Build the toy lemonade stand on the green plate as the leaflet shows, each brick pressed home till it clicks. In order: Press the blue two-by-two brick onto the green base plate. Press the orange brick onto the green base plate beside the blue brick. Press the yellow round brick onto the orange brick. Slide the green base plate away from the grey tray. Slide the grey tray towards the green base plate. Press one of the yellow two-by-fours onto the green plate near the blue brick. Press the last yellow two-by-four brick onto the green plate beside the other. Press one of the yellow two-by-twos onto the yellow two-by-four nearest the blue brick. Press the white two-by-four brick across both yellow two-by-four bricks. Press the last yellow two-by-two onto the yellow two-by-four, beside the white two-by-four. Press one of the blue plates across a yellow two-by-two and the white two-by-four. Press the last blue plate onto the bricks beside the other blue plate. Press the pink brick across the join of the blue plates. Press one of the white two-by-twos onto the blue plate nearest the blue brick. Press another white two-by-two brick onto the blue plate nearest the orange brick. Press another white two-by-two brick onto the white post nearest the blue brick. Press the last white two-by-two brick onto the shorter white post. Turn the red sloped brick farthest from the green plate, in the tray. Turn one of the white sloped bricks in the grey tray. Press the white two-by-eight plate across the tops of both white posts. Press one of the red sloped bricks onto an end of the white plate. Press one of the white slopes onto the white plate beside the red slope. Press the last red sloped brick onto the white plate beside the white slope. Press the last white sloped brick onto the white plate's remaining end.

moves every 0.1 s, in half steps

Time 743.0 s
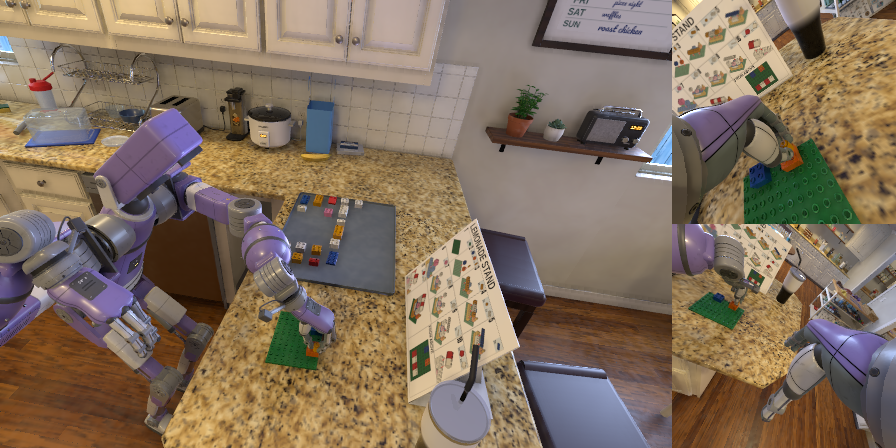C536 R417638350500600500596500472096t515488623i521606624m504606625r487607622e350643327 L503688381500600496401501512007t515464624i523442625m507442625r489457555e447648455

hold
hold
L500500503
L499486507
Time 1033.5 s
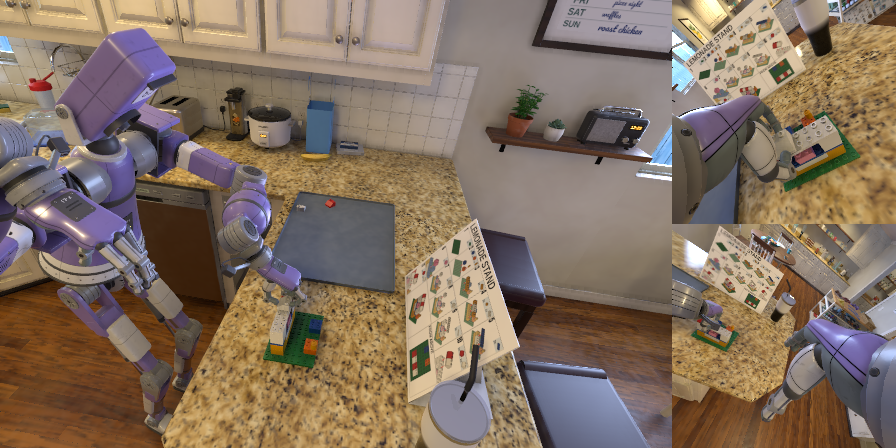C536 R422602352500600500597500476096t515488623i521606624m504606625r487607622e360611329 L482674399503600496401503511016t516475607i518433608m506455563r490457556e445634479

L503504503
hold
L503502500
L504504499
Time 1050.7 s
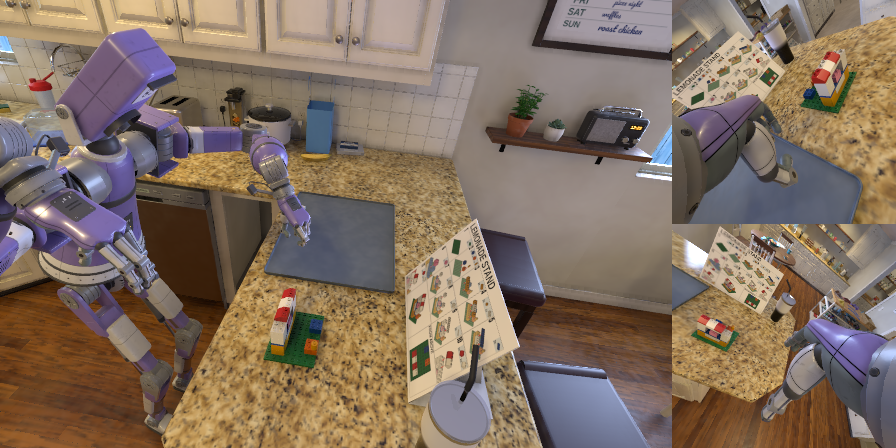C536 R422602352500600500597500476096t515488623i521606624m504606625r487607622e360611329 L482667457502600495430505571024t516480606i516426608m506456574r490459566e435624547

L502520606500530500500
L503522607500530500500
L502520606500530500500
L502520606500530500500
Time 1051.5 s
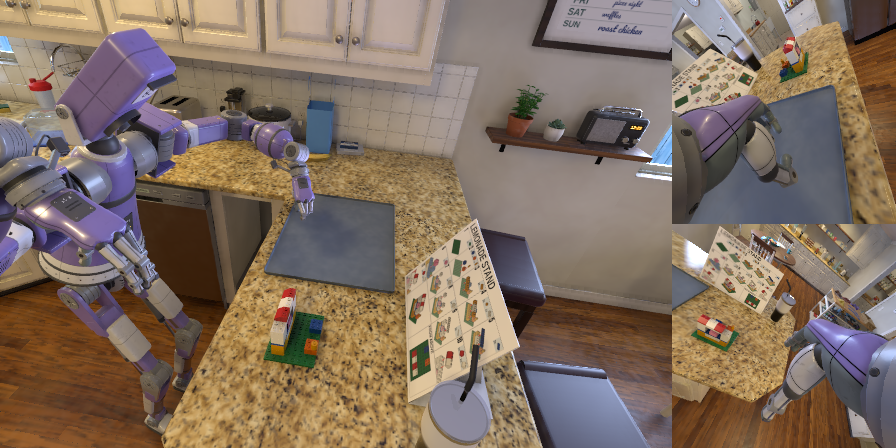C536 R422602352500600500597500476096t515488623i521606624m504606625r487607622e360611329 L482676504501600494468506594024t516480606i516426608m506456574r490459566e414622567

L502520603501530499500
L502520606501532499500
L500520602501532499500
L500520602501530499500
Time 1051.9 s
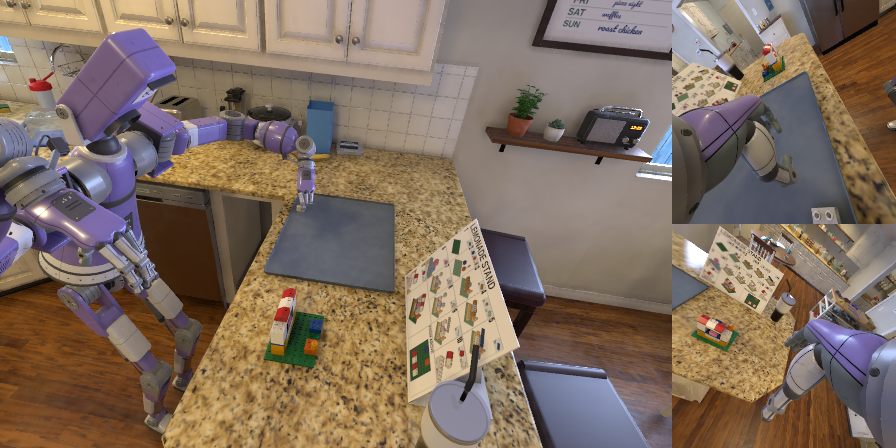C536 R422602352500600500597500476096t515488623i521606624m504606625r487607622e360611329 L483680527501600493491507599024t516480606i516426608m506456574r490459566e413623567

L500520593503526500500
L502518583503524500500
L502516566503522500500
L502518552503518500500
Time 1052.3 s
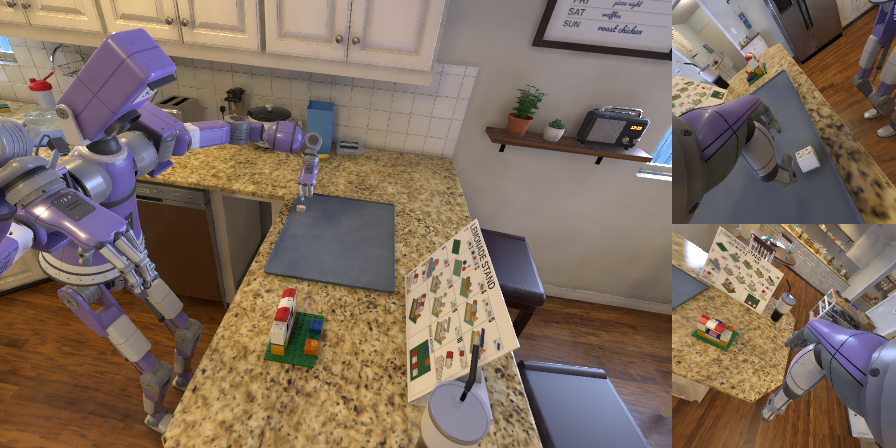C536 R422602352500600500597500476096t515488623i521606624m504606625r487607622e360611329 L483683545500600493509507599024t516480606i516426608m506456574r490459566e418626563

L500518537503512500500
L501510518
L500504506501502501500
L501500499501502501500
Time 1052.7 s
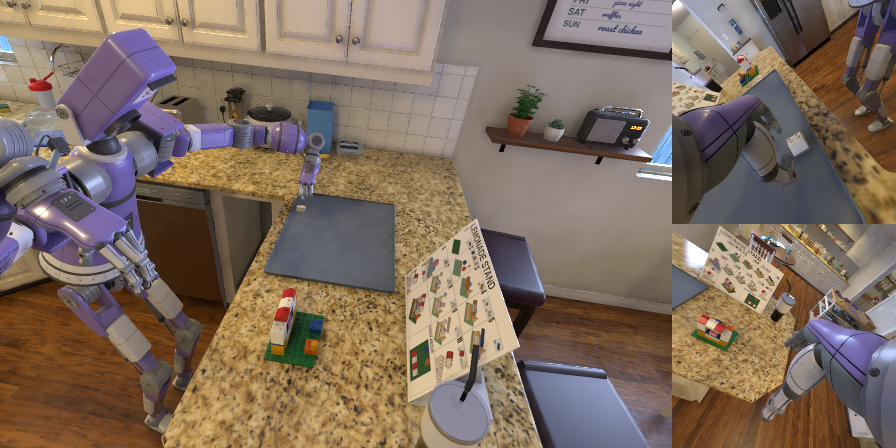C536 R422602352500600500597500476096t515488623i521606624m504606625r487607622e360611329 L483686551500600493514506599024t516480606i516426608m506456574r490459566e421628560

hold
hold
L491516489i500501499
L484534479e487502513
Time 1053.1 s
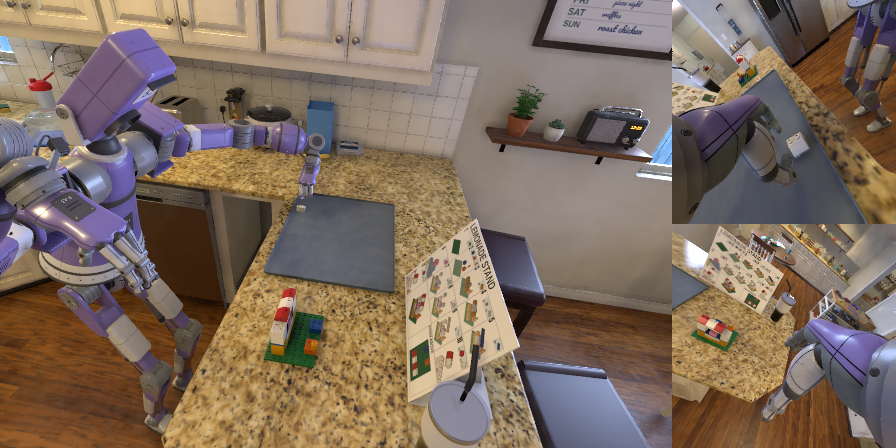C536 R423602352500600500597500476096t515488623i521606624m504606625r487607622e360611329 L482687549500600494515506599024t516480606i516426608m506456574r490459566e421628561

L487548482499500501500
L493554487
L496550493
L499534499
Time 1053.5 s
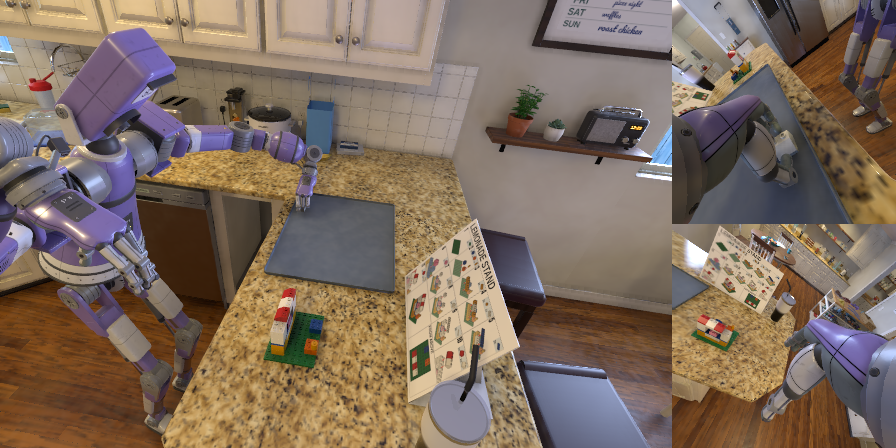C536 R423602352500600500597500476096t515488623i521606624m504606625r487607622e360611329 L480698546499600493515507599024t516480606i516426607m506457574r490459566e420631560

L499518501
hold
hold
hold
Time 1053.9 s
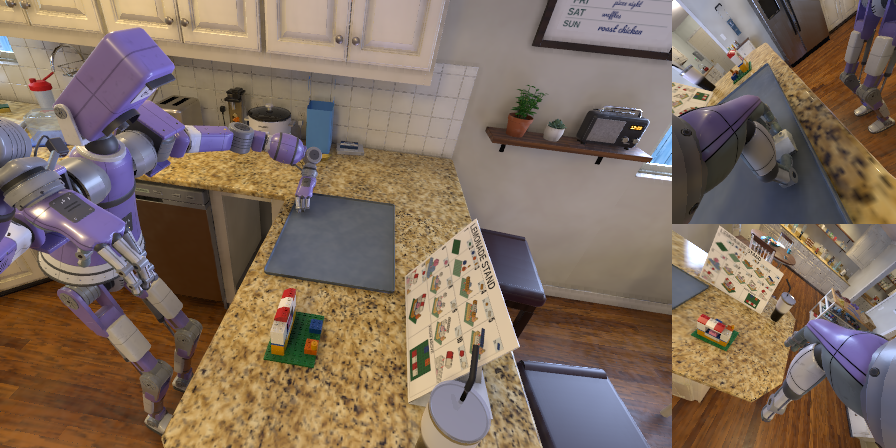C536 R422602352500600500597500476096t515488623i521606624m504606625r487607622e360611329 L480698546500600493515507599024t516480606i516426607m506456571r490459566e421631560

Lt500498500i500502500m500500504
Lt501496500i501504500
Li501504500
Lt501496500i501504500
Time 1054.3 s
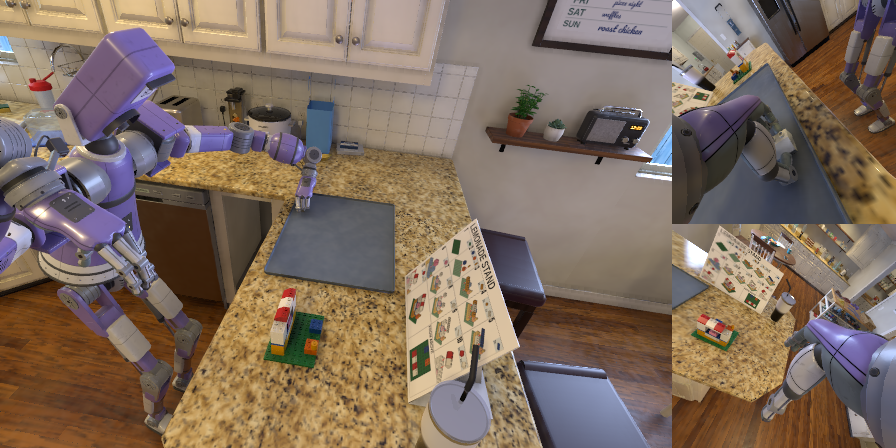C536 R422602352500600500597500476096t515488623i521606624m504606625r487607622e360611329 L480698546500600493515507599020t517478606i517430607m507456571r490459566e421631560

Lt500501500i500504500
Li500504501
L500514503i500504501
Li500502500
Lt500496499i500503498m500500502r500500499
Lt500492499i501506497m500500499r500500497
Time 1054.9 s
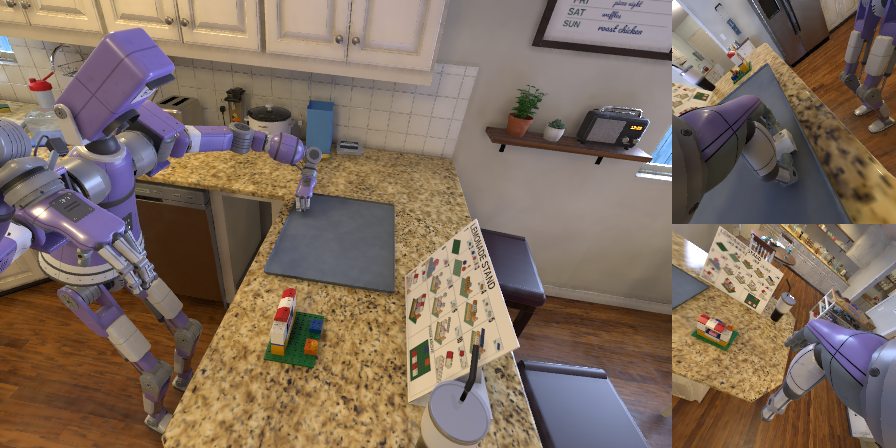C536 R422602352500600500597500476096t515488623i521606624m504606625r487607622e360611329 L480698546500600493515507599018t517478606i517435608m507456571r490459566e421632560

Lt501489498i502509496m500500497
Lm500500497r500500497
Lm500500497r500500497
Lt500492497m500500497
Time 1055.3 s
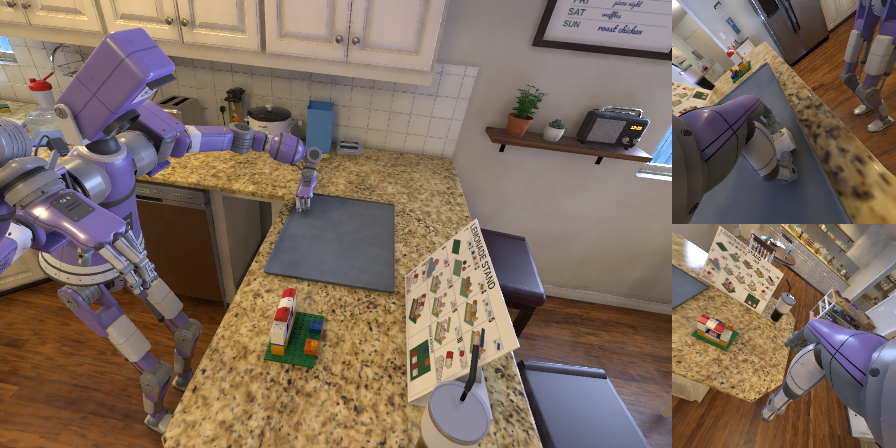C536 R422602352500600500597500476096t515488623i521606624m504606625r487607622e360611329 L481698546500600493515507599017t517476607i518434607m507455568r490459563e421632560

Li501509496m500500497r500500497
hold
Lm500500497r500499497
hold
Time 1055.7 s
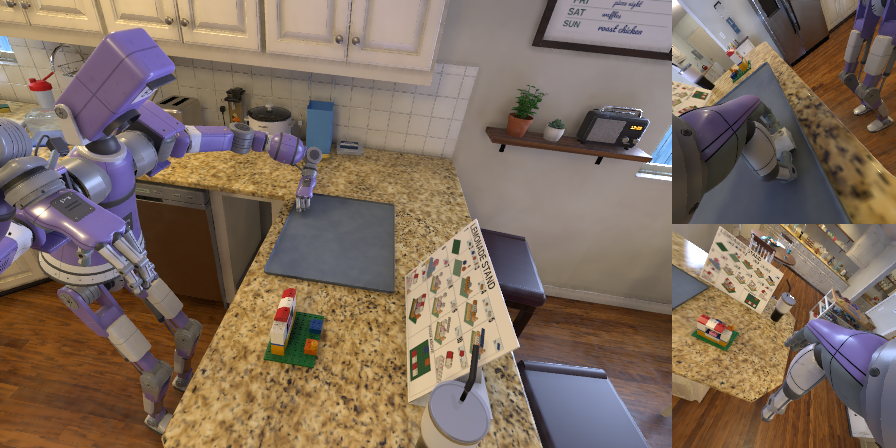C536 R422602352500600500597500476096t515488623i521606624m504606625r487607622e360611329 L480699546499600493515507599017t517476606i518433607m507455564r490459559e421632560

L499508501
L499494501r500499498
L499476499
L500450489500496500500
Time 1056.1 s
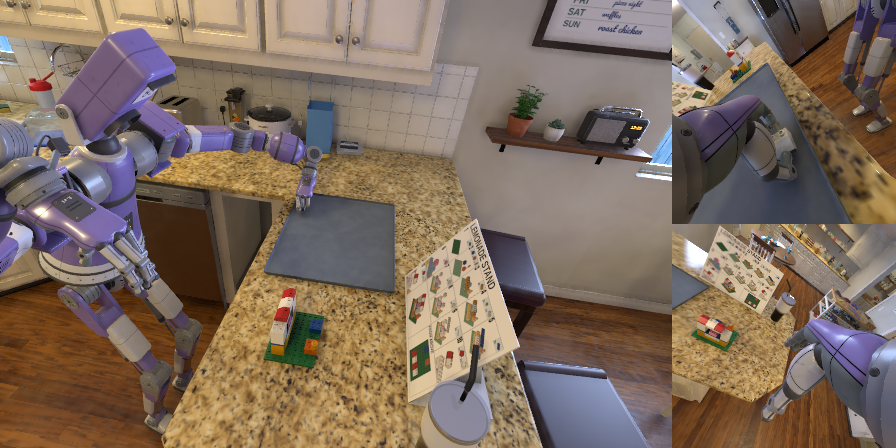C536 R423602352500600500597500476096t515488623i521606624m504606625r487607622e360611329 L480697546499600494515506599016t517476607i518433607m507455562r490458557e420631560

L500436477500492500500
L498442448499484501500
L500456418499474501500
L500468401500470503500
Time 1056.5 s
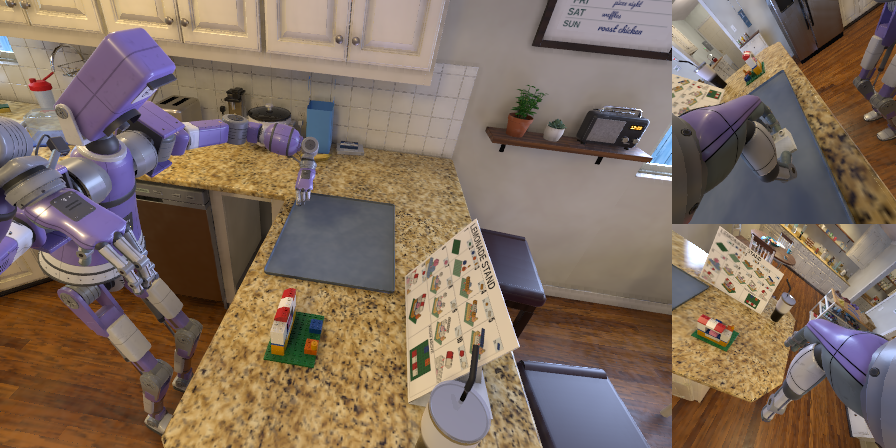C536 R422602352500600500597500476096t515488623i521606624m504606625r487607622e360611329 L480684535499600494503506600016t517476607i518433607m507455562r490458556e414625566

L500476395499470501500
L500480393499472501500e496490504
L500482393499470501500e503490500
L501482394499470501500e511494494
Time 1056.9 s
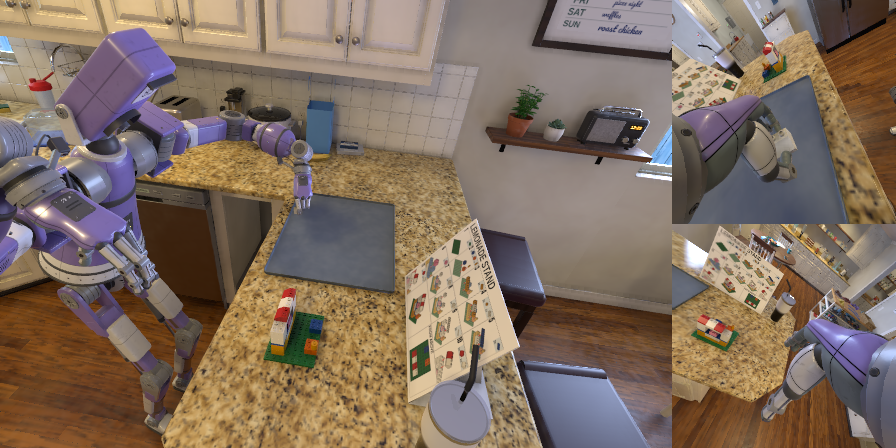C536 R422602352500600500597500476096t515488623i521606624m504606625r487607622e360611329 L480680512499600494480505598016t517476607i518433607m507455562r490458556e412623567

L500482395499472501500
L500480393499472501500
L500480393499470501500
L501482394500470500500
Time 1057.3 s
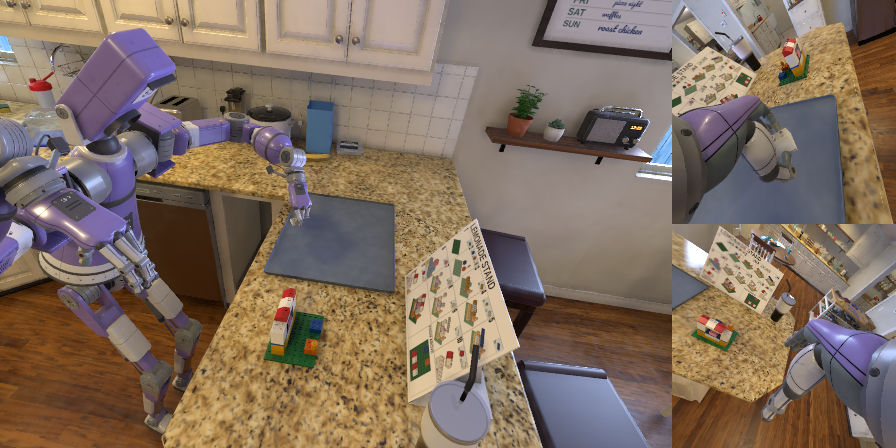C536 R422602352500600500597500476096t515488623i521606624m504606625r487607622e360611329 L480675489499600494459505591016t517476607i518433607m507455562r490458556e418623563

L501482397500470500500
L500480393499470501500
L500482395499470501500e555500447
L500482395499470501500
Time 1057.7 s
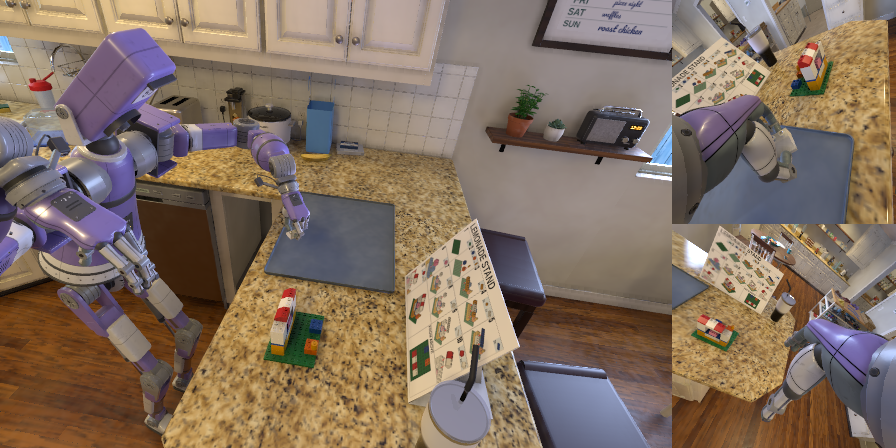C536 R422602352500600500597500476096t515488623i521606624m504606625r487607622e360611329 L480671466500600494440505580016t517476607i518433607m507455562r490458556e429624553

L501480394500470500500
L500480395500470500500
L500480393499470501500t500492495i501509497r500499499
L500484395499470501500
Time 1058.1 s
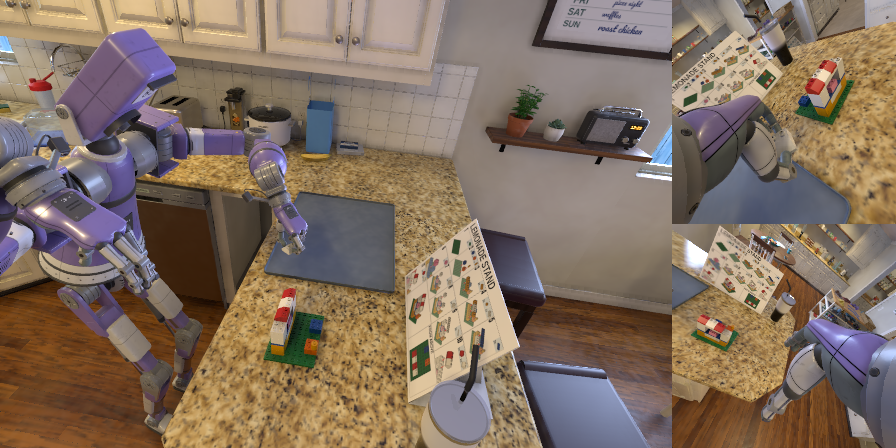C536 R422602352500600500597500476096t515488623i521606624m504606625r487607622e360611329 L480667442500600494424504565016t517475607i517433607m507455562r490457556e442625534

L500486395501472501500e542494389
L500490395501472501500e533490384
L500494393500470500500e523494380
L498498394500470500500e512498377
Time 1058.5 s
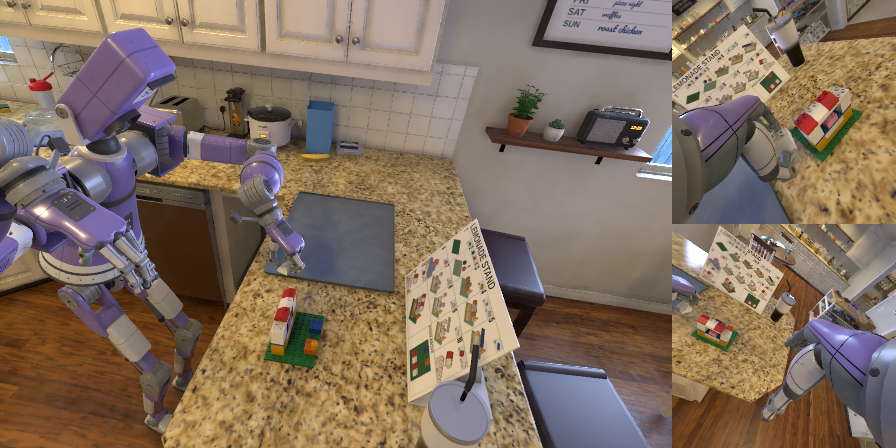C536 R422602352500600500597500476096t515488623i521606624m504606625r487607622e360611329 L480665419500600494411503546016t517475607i517433608m507455562r490457555e450624509

L498498394500472500500e501496374
L500500398500472500500e491494378
L500502401500474500500e481492380
L500504415500476500500e475494394
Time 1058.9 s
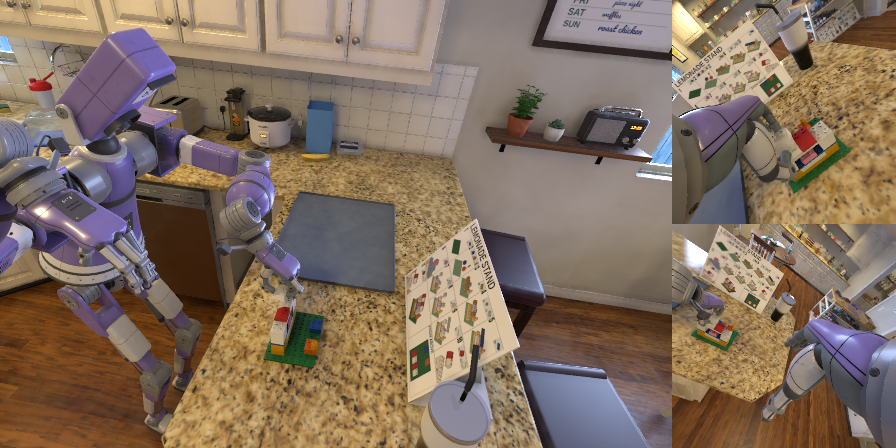C536 R422602352500600500597500476096t515488623i521606624m504606625r487607622e360611329 L480665397500600495404501526016t517475607i517433608m507455562r490457555e448623481

L500504429500480500500e473484411
L501512448500484500500e474482432
L501512465499490499500e480490455
L500510483499494499500
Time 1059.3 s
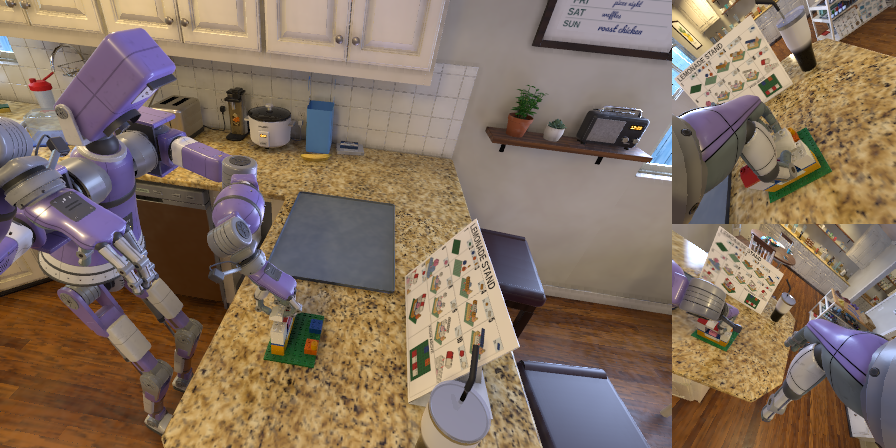C536 R422602352500600500597500476096t515488623i521606624m504606625r487607622e360611329 L480666385500600495401501515016t517475607i517433608m507455562r490457555e442620465

hold
L501502501
hold
L500502500500502500500
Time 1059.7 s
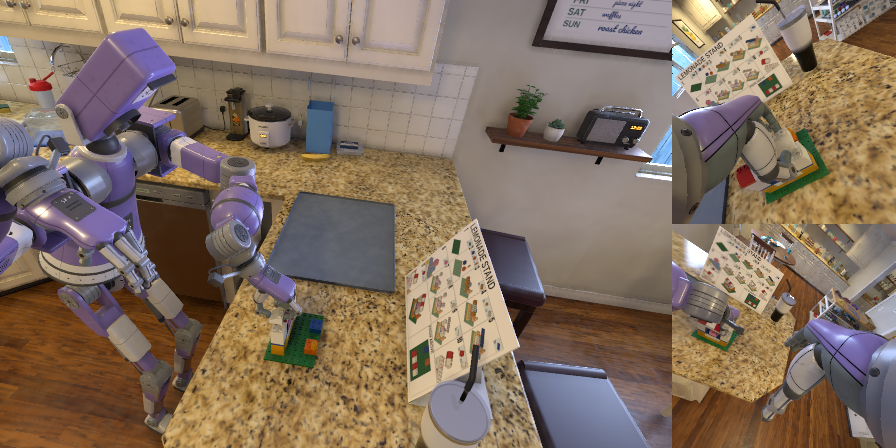C536 R422602352500600500597500476096t515488623i521606624m504606625r487607622e360611329 L480667384501600494401502513016t517475607i517433608m507455562r490457555e442620465

L501506501499506499500
L503514500499508499500
L503526500
L500532500
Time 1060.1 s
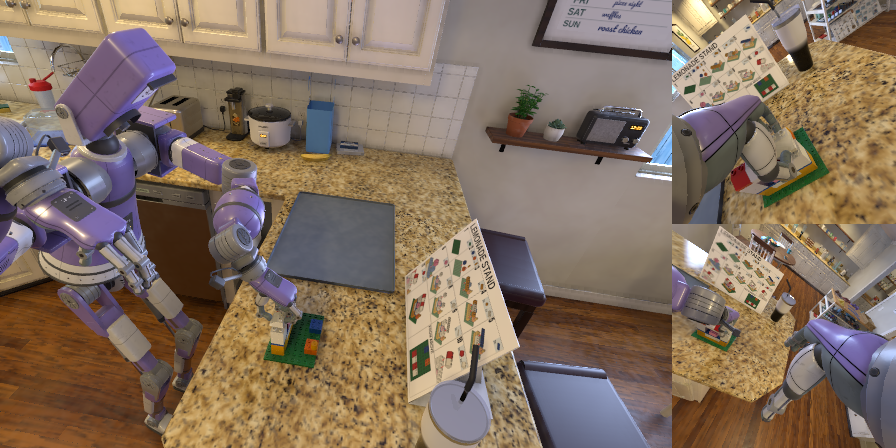C536 R422602352500600500597500476096t515488623i521606624m504606625r487607622e360611329 L480671384501600494401502517016t517475607i517433608m507455562r490457555e442622466

L500530500
L500520500
L500512503
hold
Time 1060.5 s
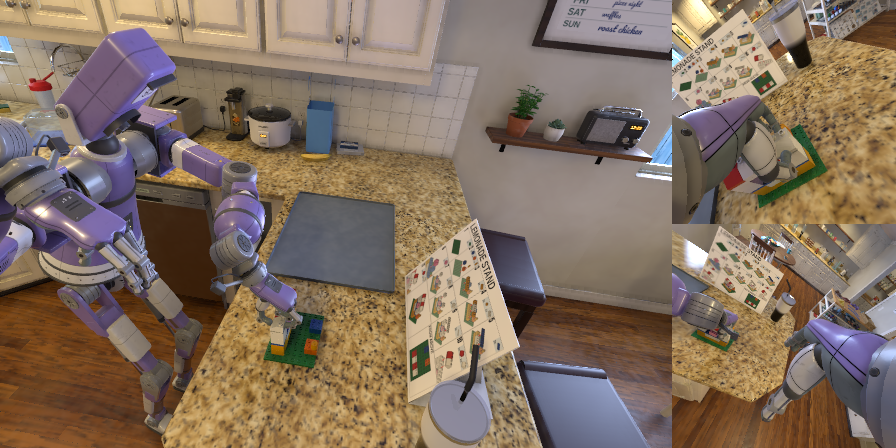C536 R422602352500600500597500476096t515488623i521606624m504606625r487607622e360611329 L480675384501600494402503517016t517475607i517433608m507455562r490457555e442625466

L503504503
hold
L506504500
hold
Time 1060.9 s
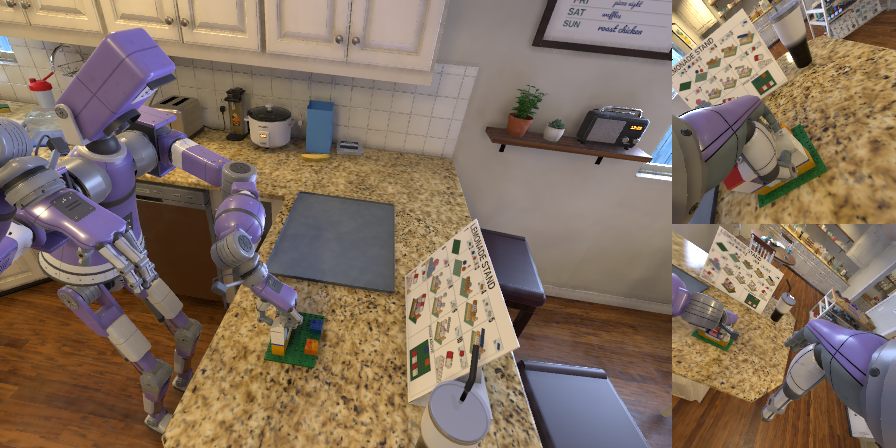C536 R422602352500600500597500476096t515488623i521606624m504606625r487607622e360611329 L481675384501600494402502517016t517475607i517433608m507455562r490457555e442625466

L501508501
L500514500
L500518500
L500522500
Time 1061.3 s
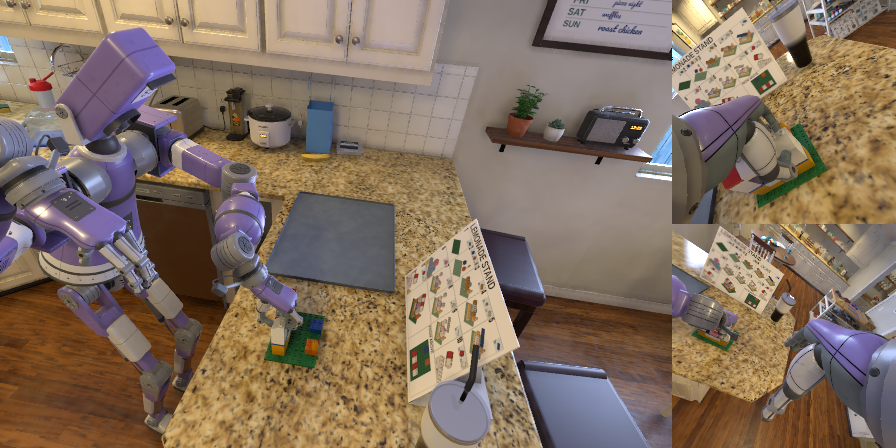C536 R422602352500600500597500476096t515488623i521606624m504606625r487607622e360611329 L480676384502600493401503517016t518475606i517433607m507455562r490457555e442626466

L501522501
L501526501t498493497i502510498
L501528501t500493498i502511496
L501528501501500501500
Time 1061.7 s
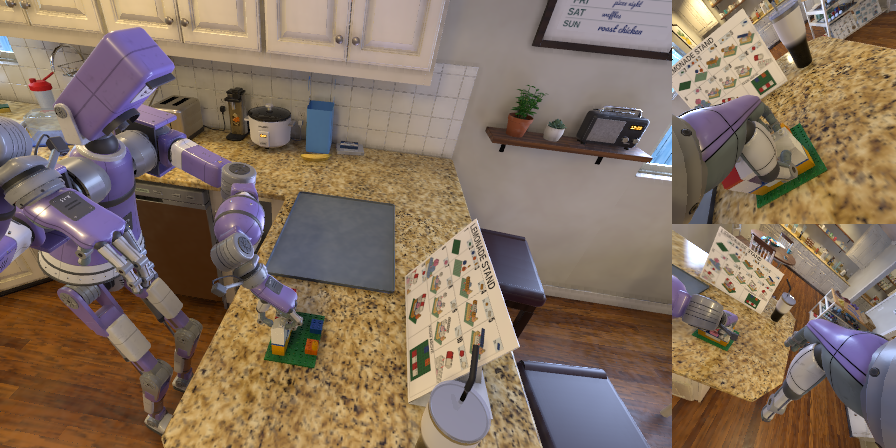C536 R422602353500600500597500476096t515488623i521606624m504606625r487607622e360611329 L481676384502600493402504517017t518475606i518433607m507454561r490457555e442626466

hold
hold
L499514501t500494498i501508497
L499504501t500498499i500503499m500500501
L500500500t500501500i500499500
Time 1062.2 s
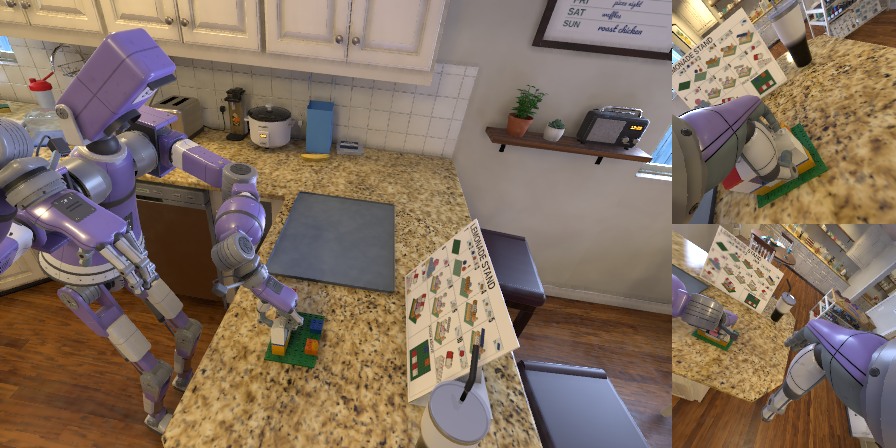C536 R422602352500600500597500476096t515488623i521606624m504606625r487607622e360611329 L481676384502600494402503517017t518475607i518433607m507454561r490457555e442626466

L500498500t500502499
L500496500t499503500i500498500
L499492499t500503500i500498500e501488501
L500482500t499505500i499493500m500501502r500501502
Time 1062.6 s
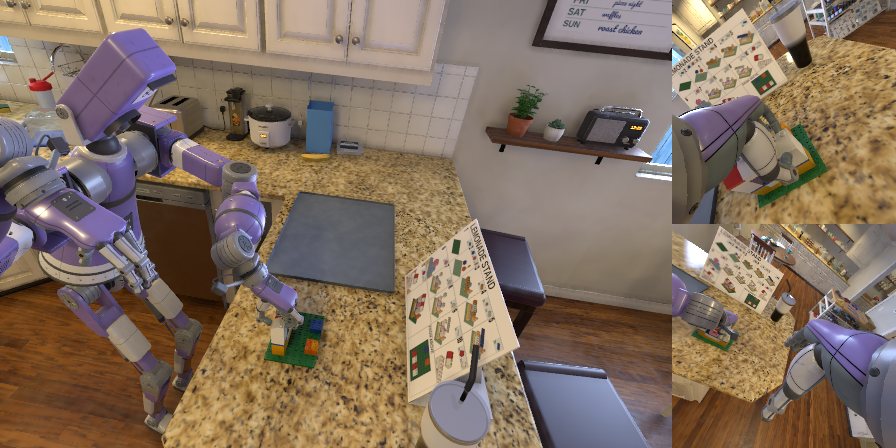C536 R422602352500600500597500476096t515488623i521606624m504606625r487607622e360611329 L481674384502600494402503517021t518479606i517430607m507454562r490457555e442625466

L499470501t498508503i498490502m500501506r500502506
L499460501t498506502m500500507r500503507
L497454508m500500506r500502507
L490450530503498500500m500500505r500501505
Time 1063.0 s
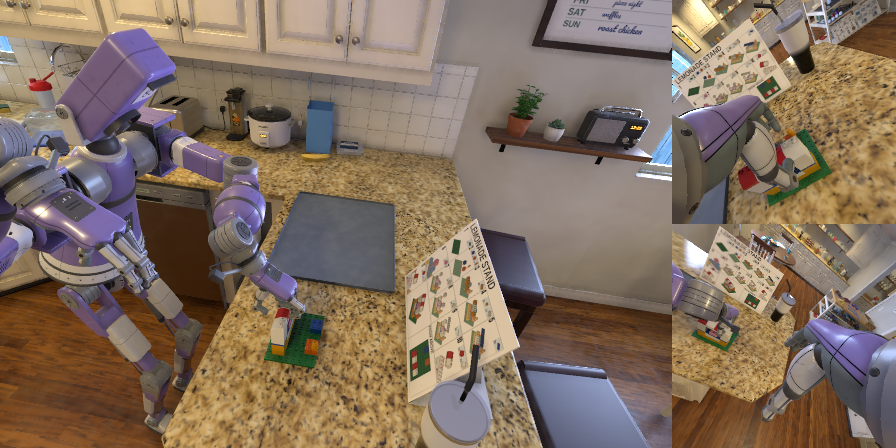C536 R422602352500600500597500476096t515488623i521606624m504606625r487607622e360611329 L480665386502600494402503517032t516485608i516421609m507455569r490460563e443621467

L480448554504498501500m500501504
L469462574506498503500m500501504e524476566
L465472589506498503500e524480578
L465480589506498503500r500500501e519488578
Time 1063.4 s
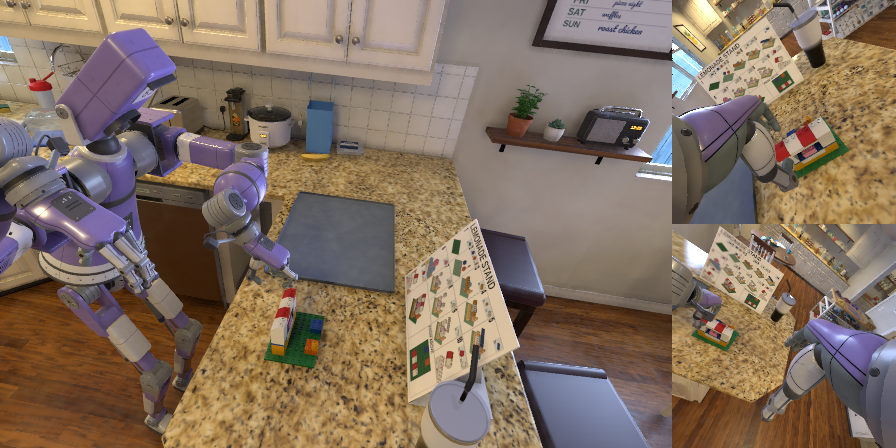C536 R422602352500600500597500476096t515488623i521606624m504606625r487607622e360611329 L473657403501600497401502516032t516485608i516421609m507456574r490460565e448616481

L465482586506498503500e513492572
L469484574504496504500e507492561
L475488565504496504500
L480492551
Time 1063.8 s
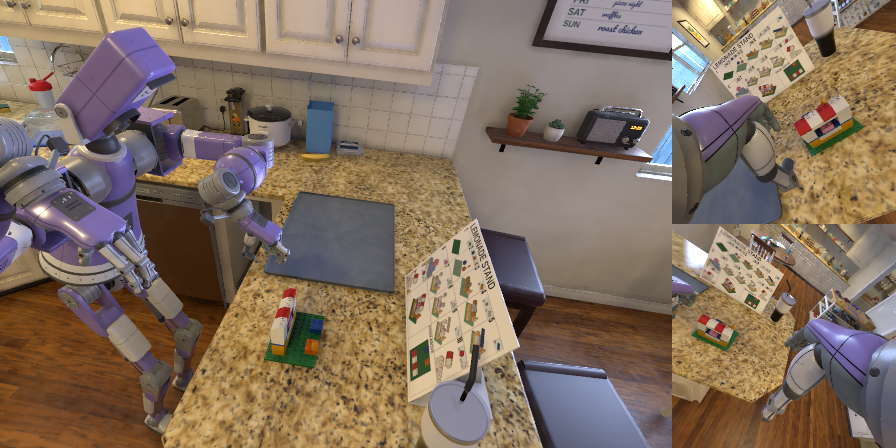C536 R422602352500600500597500476096t515488623i521606624m504606625r487607622e360611329 L468654417500600499401500514032t516485608i516421609m507456574r490460566e450614496

L485494538504500501500
L492496520
hold
hold
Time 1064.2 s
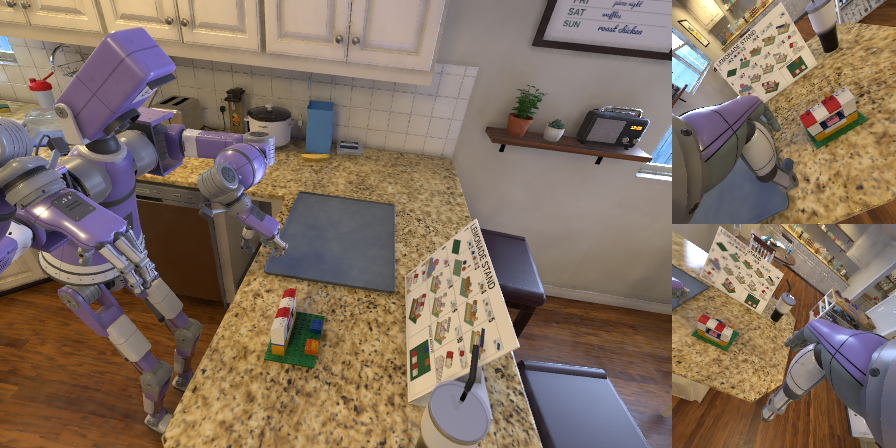C536 R422602352500600500597500476096t515488623i521606624m504606625r487607622e360611329 L466653422500600501401500514032t516485608i516421609m507456574r490460566e451614500

hold
hold
hold
hold
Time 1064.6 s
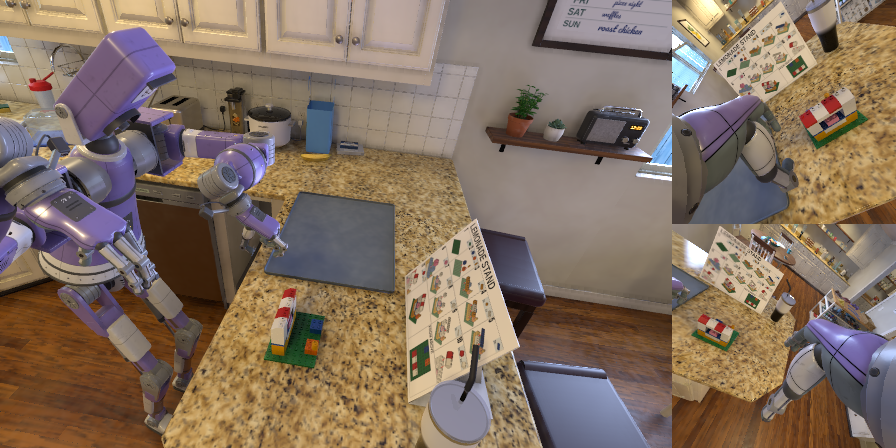C536 R422602352500600500597500476096t515488623i521606624m504606625r487607622e360611329 L466653422500600501401500514032t516485608i516421609m507456574r490460566e451614499

hold
hold
hold
hold
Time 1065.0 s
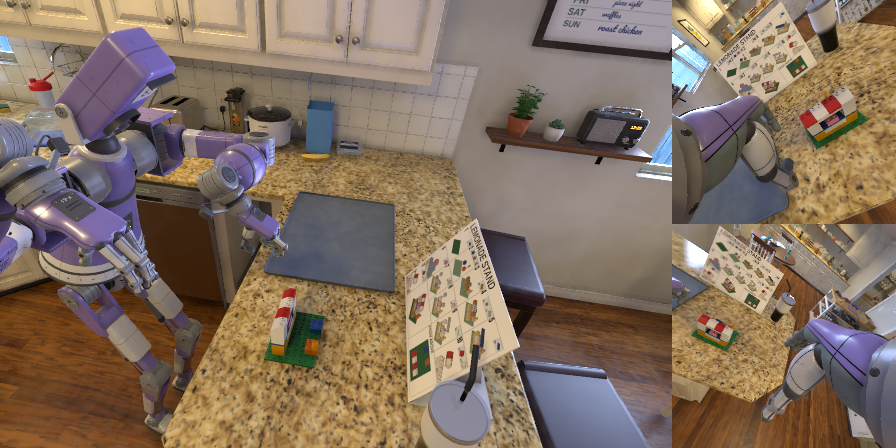C536 R422602352500600500597500476096t515488623i521606624m504606625r487607622e360611329 L466653422500600501401500514032t516485608i516421609m507456574r490460566e451614499

done
